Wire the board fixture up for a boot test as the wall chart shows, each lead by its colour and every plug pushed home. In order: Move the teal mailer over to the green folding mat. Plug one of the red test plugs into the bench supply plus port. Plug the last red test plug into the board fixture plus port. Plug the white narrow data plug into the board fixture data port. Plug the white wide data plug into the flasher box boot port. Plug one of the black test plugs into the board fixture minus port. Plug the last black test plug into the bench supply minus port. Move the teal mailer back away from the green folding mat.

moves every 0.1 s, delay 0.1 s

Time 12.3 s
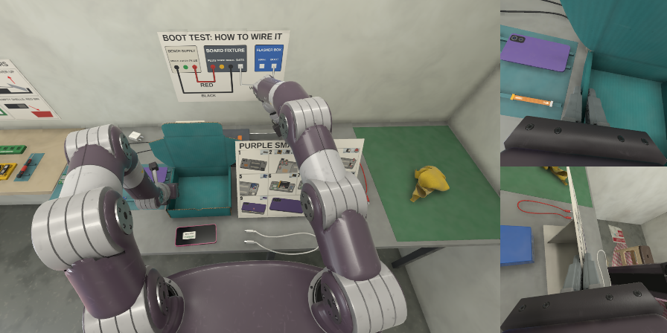C554 R549650373556573461503451413007e533582334 L431696364497579561600500505013e437583315 E497554

R503484493 L499489496
R504480488 L499485494
R505481479 L499482494
R507485471 L499480495
R507489465 L499478495
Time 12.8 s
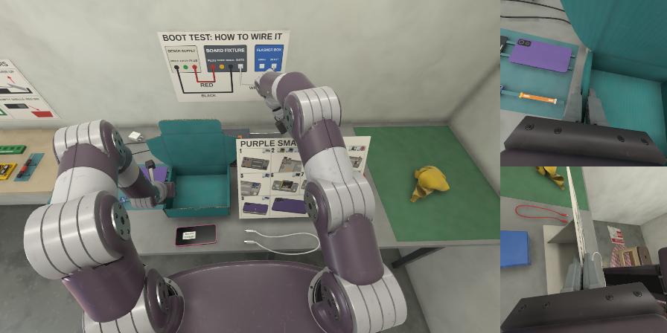C554 R550642367556573461503451413007e534572329 L431690362497579562600500505013e437577312 E497554

R506492460 L499477496
R505495458 L499477496
R505497457 L498476496
R504498457 L498477496
R504498458 L499479496
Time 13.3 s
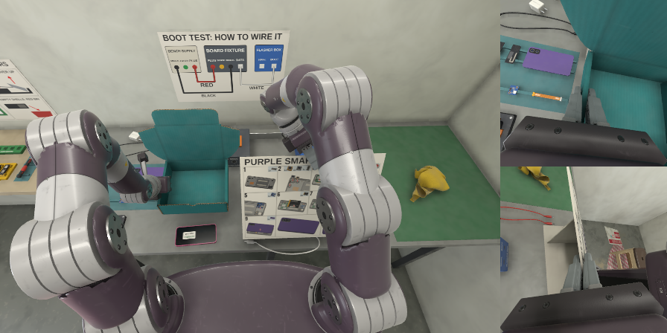C554 R554639346556573461503452413007e536555317 L430678360497579562600500505013e438566306 E497554

R504498459 L500484497
R504498461 L500489499
R503498470 L500494499
R502498481
R501498491
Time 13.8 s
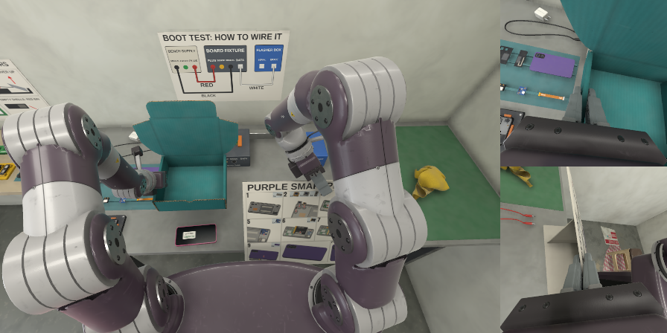C554 R556639327556573461503451413007e537546306 L429671359497579561600500505013e439560302 E497554

hold
R500499499499500500500
hold
hold
hold
